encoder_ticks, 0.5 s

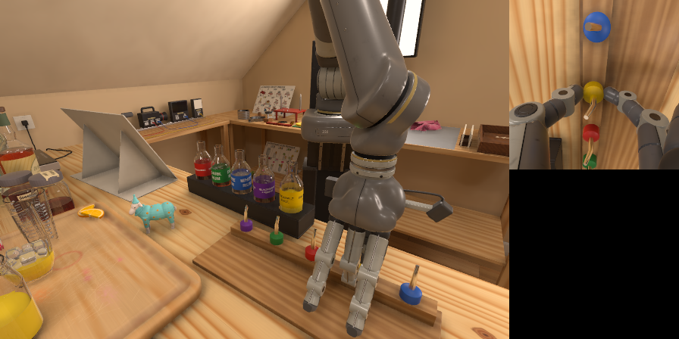R joints 19 39 28 109 -40 46 35, 578 31 53, 0 0 -100, 93 -37 0, 25, tips 0 -26 176, 30 121 161, 0 22 179, -30 122 159. Torso joints 878. Base. Camera 947 -42 373, -89 -25 -37, -26 97 -3
2269,2492,2368,3286,1598,2566,2452,25,0,-26,176,30,121,161,0,22,179,-30,122,159,878,0,0,2048

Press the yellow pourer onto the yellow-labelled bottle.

2268,2491,2367,3288,1597,2561,2455,8,0,-6,168,30,114,166,0,-9,164,-30,114,166,878,0,0,2048
